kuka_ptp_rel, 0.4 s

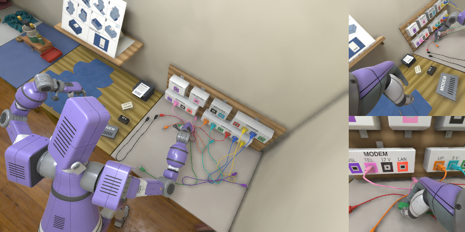R joints 45 37 1 89 37 -58 48, 605 -375 15, 32 43 -84, 79 -61 -1, 3, tips 15 33 125, 16 58 126, 6 44 68, -10 41 61. L joints 84 59 -22 122 82 -94 15, 458 220 263, 0 -1 -100, -82 57 -1, 15, tips 15 -25 124, 15 -68 125, 6 -43 75, -10 -40 67. Torso joints 387. Base. Camera -61 -382 1251, 51 5 -86, 27 -96 10

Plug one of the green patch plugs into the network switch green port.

R: PTP_REL {A1 -0.80, A2 0.31, A3 0.49, A4 1.73, A5 -0.08, A6 -0.87, A7 0.76}
R: GRIP(0.0)
R: SET_middle({middle_x 0.1, middle_y 0.2, middle_z -2.9})
R: SET_ring({ring_x 0.0, ring_y 0.8, ring_z -2.4})
L: PTP_REL {A1 -0.06, A2 0.09, A3 0.08, A4 0.09, A5 0.07, A6 0.03, A7 0.02}
L: GRIP(15.7)
